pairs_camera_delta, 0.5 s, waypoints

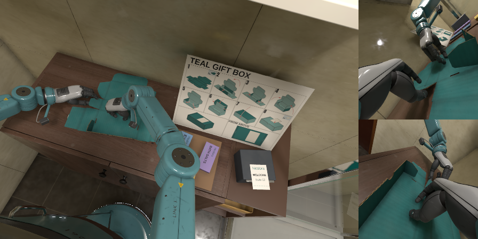R -241 -10 849, -7 43 90, -95 -30 6, 12, tips 15 28 124, 15 66 125, 7 43 74. L -357 -80 857, 42 17 89, -81 51 29, 13, tips 15 -27 125, 15 -66 126, 6 -43 74. Base. Camera 797, 8 -43 -90

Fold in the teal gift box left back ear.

R: position x=+1 y=+8 z=+10 rotation rx=-0.6 ry=+1.0 rz=-0.6 grip=+6 thumb thumb_x=+0 thumb_y=-1 thumb_z=+0 index index_x=-1 index_y=+11 index_z=+2 middle middle_x=+0 middle_y=+0 middle_z=+0 | L: position x=+33 y=-6 z=-19 rotation rx=-0.1 ry=+0.0 rz=+0.0 thumb thumb_x=+0 thumb_y=-1 thumb_z=+0 index index_x=+0 index_y=+0 index_z=+0 middle middle_x=+0 middle_y=+0 middle_z=+0 | base forward=+0 left=+0 turn_left=+0.0
